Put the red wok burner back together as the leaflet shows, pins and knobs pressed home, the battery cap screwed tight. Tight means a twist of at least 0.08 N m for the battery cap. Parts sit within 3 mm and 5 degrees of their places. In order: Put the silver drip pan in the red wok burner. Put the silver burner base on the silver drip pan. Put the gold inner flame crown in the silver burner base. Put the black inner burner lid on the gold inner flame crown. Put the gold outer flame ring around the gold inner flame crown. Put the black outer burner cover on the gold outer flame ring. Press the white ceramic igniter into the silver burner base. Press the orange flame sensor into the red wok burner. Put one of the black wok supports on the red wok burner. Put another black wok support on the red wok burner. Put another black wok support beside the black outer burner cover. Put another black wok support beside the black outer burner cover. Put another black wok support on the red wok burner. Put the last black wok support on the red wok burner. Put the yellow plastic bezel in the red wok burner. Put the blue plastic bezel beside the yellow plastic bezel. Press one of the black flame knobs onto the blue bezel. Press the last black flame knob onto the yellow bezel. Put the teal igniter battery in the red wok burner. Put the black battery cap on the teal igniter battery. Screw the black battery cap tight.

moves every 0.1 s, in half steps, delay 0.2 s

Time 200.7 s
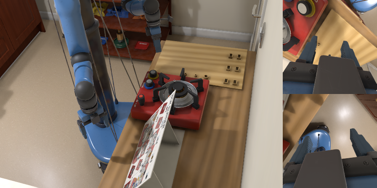C546 R425782475501600495416498445094e407747552 L495775600508598482487518597060e460750677

hold
hold
hold
hold
hold
hold
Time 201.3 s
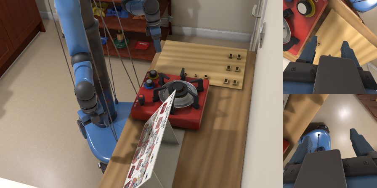C546 R425782475501600495416498445094e407747552 L495775600508598483487518597060e460750677

hold
hold
hold
hold
hold
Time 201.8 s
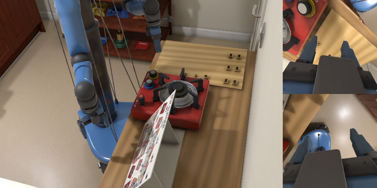C546 R425782475501600495416498445094e407747552 L495775600508598483487518597060e460750677

hold
hold
hold
hold
hold
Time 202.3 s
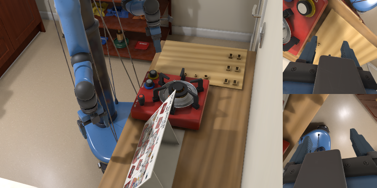C546 R425782475501600495416498445094e407747552 L495775600508598483487518597060e460750677

done
